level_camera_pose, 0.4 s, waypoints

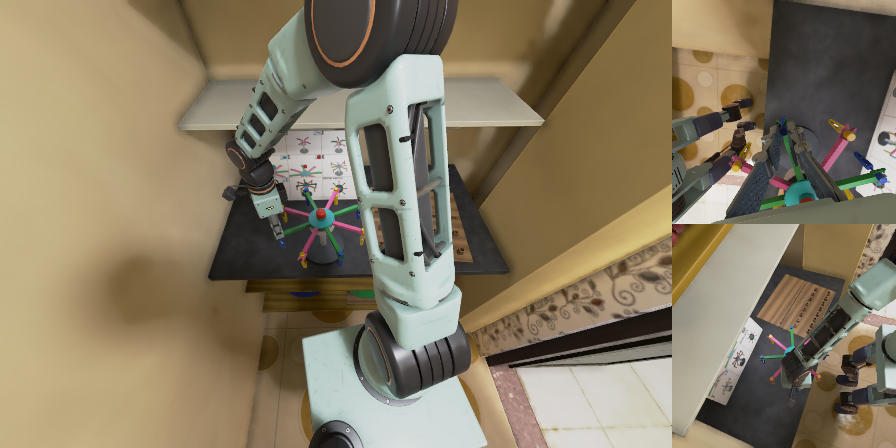R -175 559 400, 0 100 0, -39 0 92, 13. Camera 752, 0 80 60, 100 0 0
R456640350500600500461500592013

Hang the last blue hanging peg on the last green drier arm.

R456640350500600500461500592025
